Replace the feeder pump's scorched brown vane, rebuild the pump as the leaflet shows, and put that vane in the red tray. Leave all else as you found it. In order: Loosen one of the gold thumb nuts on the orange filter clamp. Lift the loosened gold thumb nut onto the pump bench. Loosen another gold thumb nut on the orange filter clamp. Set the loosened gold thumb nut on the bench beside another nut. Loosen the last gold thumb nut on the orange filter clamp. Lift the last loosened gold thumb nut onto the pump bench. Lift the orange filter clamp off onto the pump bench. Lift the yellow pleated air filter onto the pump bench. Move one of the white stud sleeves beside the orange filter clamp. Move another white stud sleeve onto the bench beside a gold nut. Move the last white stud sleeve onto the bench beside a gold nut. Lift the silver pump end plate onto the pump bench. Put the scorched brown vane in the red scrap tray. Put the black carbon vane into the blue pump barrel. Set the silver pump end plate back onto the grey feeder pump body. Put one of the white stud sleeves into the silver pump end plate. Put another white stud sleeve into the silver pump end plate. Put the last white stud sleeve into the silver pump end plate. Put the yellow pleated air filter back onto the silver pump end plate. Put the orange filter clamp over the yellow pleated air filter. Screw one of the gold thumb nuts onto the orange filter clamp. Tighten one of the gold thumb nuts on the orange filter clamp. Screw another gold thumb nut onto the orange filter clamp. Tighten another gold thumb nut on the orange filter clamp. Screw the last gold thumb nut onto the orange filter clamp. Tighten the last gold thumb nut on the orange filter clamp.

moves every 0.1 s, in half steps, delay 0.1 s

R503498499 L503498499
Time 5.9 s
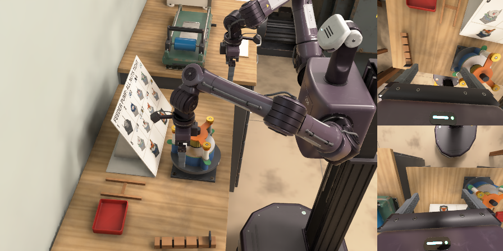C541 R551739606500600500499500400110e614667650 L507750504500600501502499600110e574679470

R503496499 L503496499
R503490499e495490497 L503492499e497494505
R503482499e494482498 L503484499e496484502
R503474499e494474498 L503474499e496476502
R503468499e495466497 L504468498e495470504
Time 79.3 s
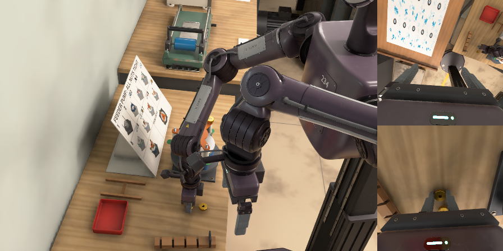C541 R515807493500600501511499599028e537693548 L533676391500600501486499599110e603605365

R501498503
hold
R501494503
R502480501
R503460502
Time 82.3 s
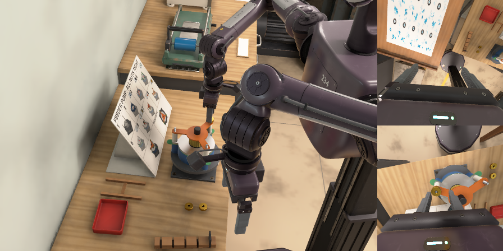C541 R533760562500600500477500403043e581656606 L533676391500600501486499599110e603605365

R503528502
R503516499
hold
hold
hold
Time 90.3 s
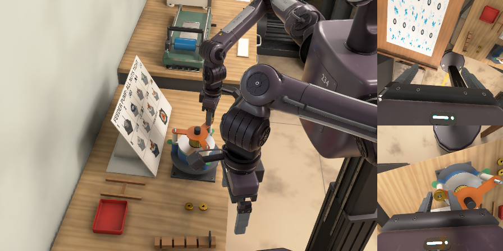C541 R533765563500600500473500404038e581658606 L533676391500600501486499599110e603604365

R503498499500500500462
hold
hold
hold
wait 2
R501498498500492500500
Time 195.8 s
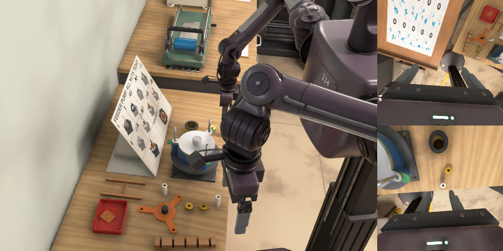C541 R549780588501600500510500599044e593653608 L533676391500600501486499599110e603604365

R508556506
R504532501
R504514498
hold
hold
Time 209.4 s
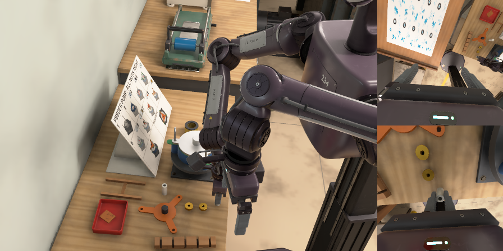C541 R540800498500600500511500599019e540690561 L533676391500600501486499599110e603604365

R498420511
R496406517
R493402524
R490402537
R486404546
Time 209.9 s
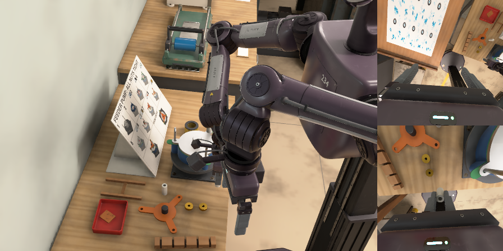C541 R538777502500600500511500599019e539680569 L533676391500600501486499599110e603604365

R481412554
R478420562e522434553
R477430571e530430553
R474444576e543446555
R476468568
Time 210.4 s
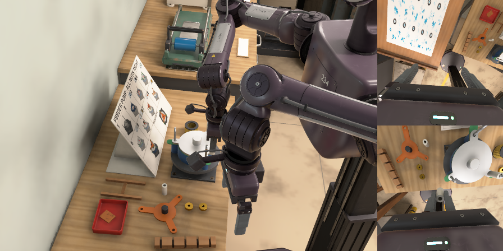C541 R532755519500600500511500599019e546663585 L533676391500600501486499599110e603604365

R483494551
R492512531
R497522512
R501520503
hold
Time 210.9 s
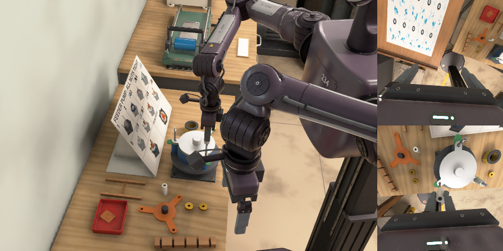C541 R529756529500600500511500599019e554660592 L533676391500600501486499599110e603604365

R503500499
hold
hold
hold
hold
hold
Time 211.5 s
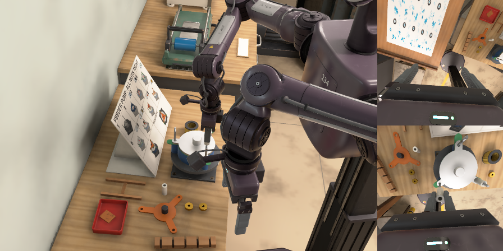C541 R529756529500600500511500599019e554660592 L533676391500600501486499599110e603604365

hold
R502498497
hold
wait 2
R503500502
R503502502
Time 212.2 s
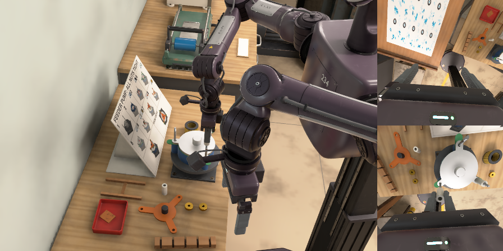C541 R529756528500600500511500599019e553660592 L533676391500600501486499599110e603604365

R504508501
R503516499
R502518501
R502518501
R503518499
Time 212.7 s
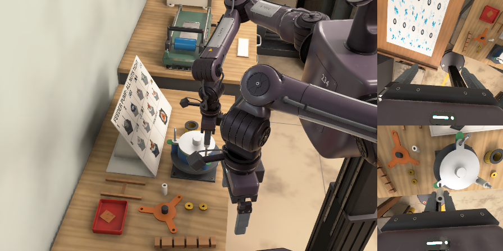C541 R529759528500600500511500599019e553662592 L533676391500600501486499599110e603604365

R503514499
R503508499
hold
hold
hold
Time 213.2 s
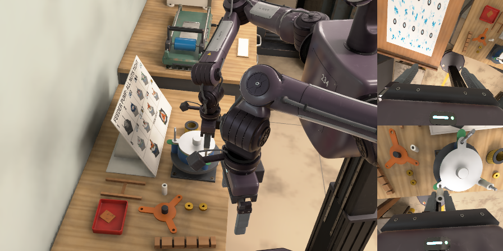C541 R529763528500600500511500599019e553663591 L533676391500600501486499599110e603604365

R502514501
R502530501
R502538501
R502540501
R503532499
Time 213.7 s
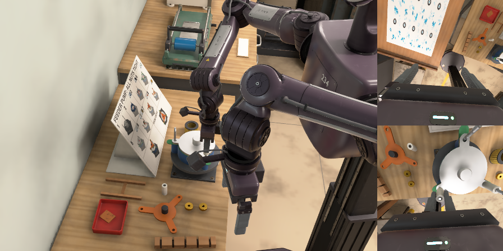C541 R529770528500600500511500599019e552665590 L533676391500600501486499599110e603604365

R504520501
hold
R502502501
hold
hold
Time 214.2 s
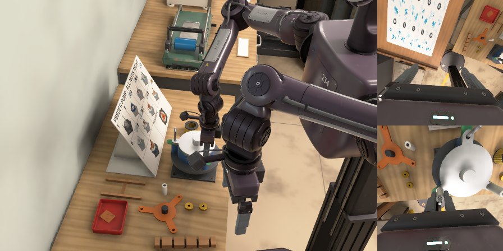C541 R529773528500600500511500599019e551667589 L533676391500600501486499599110e603604365

R502502501500502500517
hold
hold
hold
hold
hold
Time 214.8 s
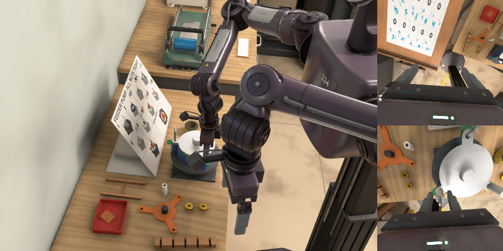C541 R529774528500600500512500599036e551668589 L533676391500600501486499599110e603604365

R503496499
R503480499
R503462499
R502442501
R500430500e502468508
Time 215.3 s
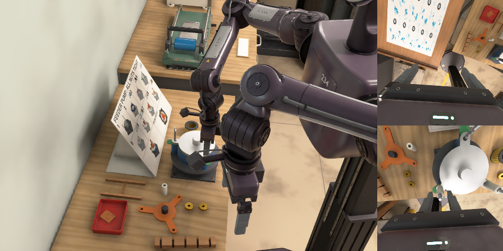C541 R529768528500600500512500599036e552666590 L533676391500600501486499599110e603604365

R492442494
R479466488
R459496478
R443520470
R434542466
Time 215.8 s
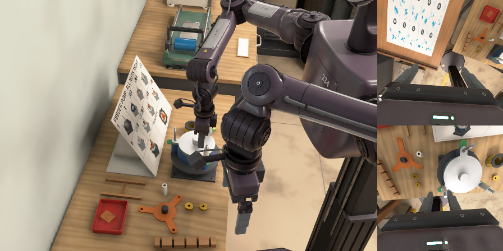C541 R522759525500600500512500599036e549662589 L533676391500600501486499599110e603604365

R432554465
R437562465
R440566467
R443570470
R447572472
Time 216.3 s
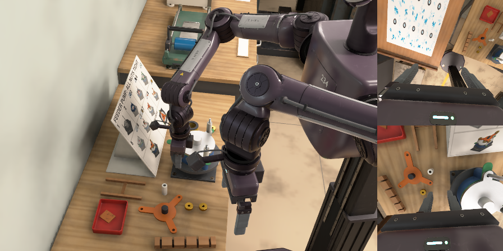C541 R503776515501600500512500599036e537670572 L533676391500600501486499599110e603604365

R453570476
R460566481
R476550489
R492530497
R501514503
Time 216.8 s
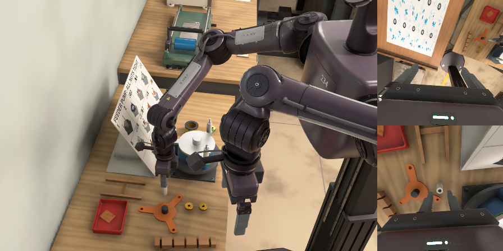C541 R493793509501600500512500599036e533680555 L533676391500600501486499599110e604604365

R503504502
hold
hold
hold
R502508501500498500500
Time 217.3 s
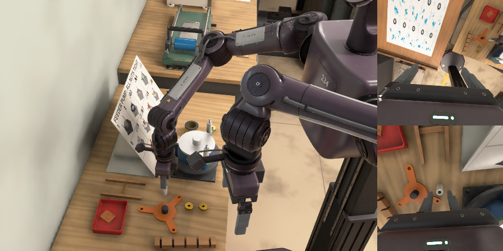C541 R493794509500600500512500599036e533681554 L533676391500600501486499599110e604604365

R502520501
R503528499
R503530499
R503526502
R502516501
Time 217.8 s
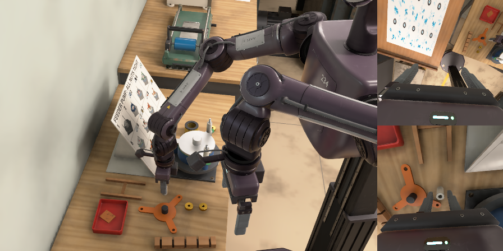C541 R493801509501600500511500599036e533684551 L533676391500600501486499599110e604604365

R502506501
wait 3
R502498501
hold
hold
R503498502
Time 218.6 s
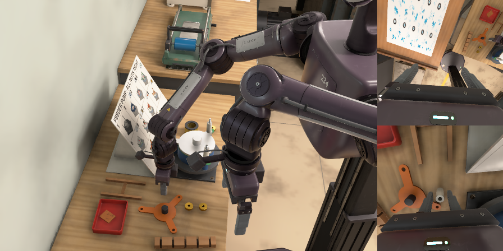C541 R492802509500600500511500599036e534686550 L533676391500600501486499599110e604604365

hold
hold
hold
R502498501499500502464
hold
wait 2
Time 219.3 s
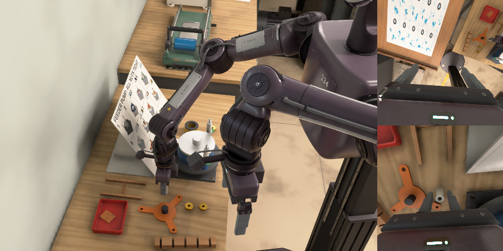C541 R492802509500600500511500599036e534685551 L533676391500600501486499599110e604604365

hold
hold
hold
hold
R503490502
R503472502
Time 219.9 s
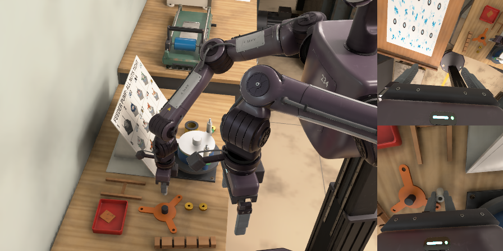C541 R493802509500600500511500599019e534685551 L533676391500600501486499599110e604604365

R501448506e491468518
R502426511
R505412518
R507408526
R509410537
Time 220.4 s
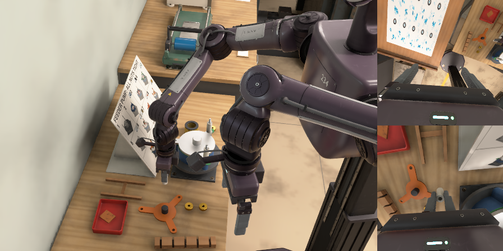C541 R493787511499600500511501599019e533676560 L533676391500600501486499599110e604604365

R510412547501500498500
R513418557
R514424562
R516434570
R516440578
